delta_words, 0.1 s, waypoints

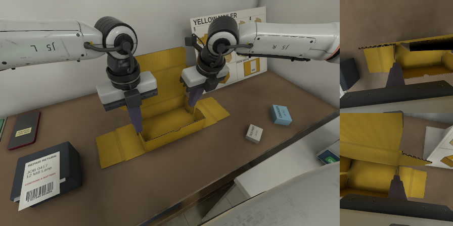R 79 373 403, -12 96 24, 89 0 46, 0. L -97 367 286, 0 100 0, 89 0 45, 0. Base. Camera 440, 0 73 68, 100 0 0

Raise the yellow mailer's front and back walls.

R right 2 down 7 near 2 tipnear 1 L left 3 down 10 away 7 tipaway 0 open 1 B500500500
